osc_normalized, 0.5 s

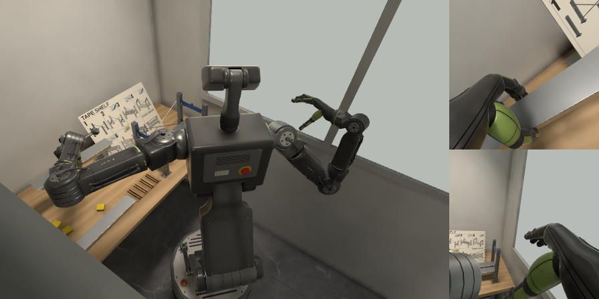R 118 -317 1247, 40 65 -65, 81 7 58, 96, tips 15 -12 123, 21 106 124, 4 106 125, -13 107 122, -28 104 102. L 272 611 954, 1 2 -100, -73 -68 -2, 52, tips 15 -14 124, 23 -81 126, 6 -81 125, -10 -43 56, -22 -42 51. Base. Camera -661 221 1863, 69 -22 -69, -23 -97 8

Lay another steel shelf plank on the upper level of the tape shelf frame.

[0.003, -0.001, -0.001, 0.000, 0.000, 0.000, -1.00, 0.000, 0.000, 0.000, 0.000, 0.000, 0.000, 0.000, 0.000, 0.000, 0.000, 0.000, 0.000, 0.000, 0.000, 0.000, 0.470, -0.470, 0.295, 0.004, -0.005, 0.024, 0.22, 0.000, 0.000, 0.000, 0.000, 0.000, 0.000, 0.000, 0.000, 0.000, 0.000, 0.000, 0.000, 0.000, 0.000, 0.000, 0.000, 0.000, 0.000]
